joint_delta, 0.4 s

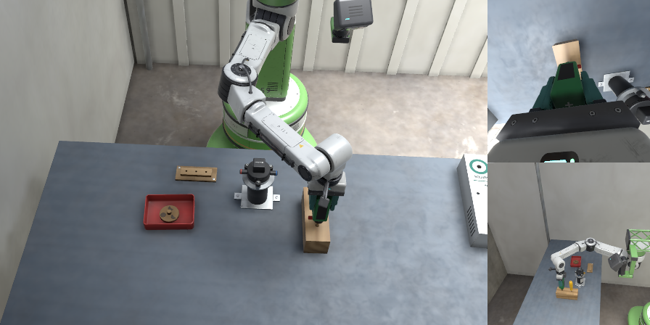R joints 22 100 -98 66 -78 87 43, 906 146 1038, 0 0 -100, 1 -100 0, 46. Torso joints 413. Base. Camera 1807 -57 2344, -62 -1 -78, -4 100 2

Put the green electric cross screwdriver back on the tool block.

R500499500499500500499530 B500500500
